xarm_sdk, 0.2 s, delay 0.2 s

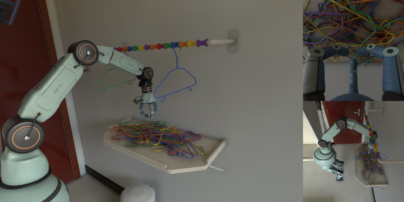R 555 -109 114, 0 -8 -100, 59 81 -6, 22, tips 0 -19 133, 17 9 132, -16 10 133. Base. Camera -210 -760 490, 74 62 -27, 62 -78 -7
arm.set_servo_cartesian([555.3, -108.8, 113.8, -176.6, 2.8, 144.0])
arm.set_gripper_position(129)
arm.move_thumb(0.0, -18.8, 132.8)
arm.move_index(16.6, 9.1, 132.4)
arm.move_middle(-15.9, 9.5, 132.6)
base.move(0.0, 0.0, 0.0)

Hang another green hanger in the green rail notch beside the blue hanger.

arm.set_servo_cartesian([579.2, -97.2, 81.1, -171.6, -0.4, 150.7])
arm.set_gripper_position(131)
arm.move_thumb(0.0, -19.5, 132.4)
arm.move_index(17.0, 9.1, 133.0)
arm.move_middle(-16.2, 9.6, 132.8)
base.move(-0.1, -0.1, 0.0)
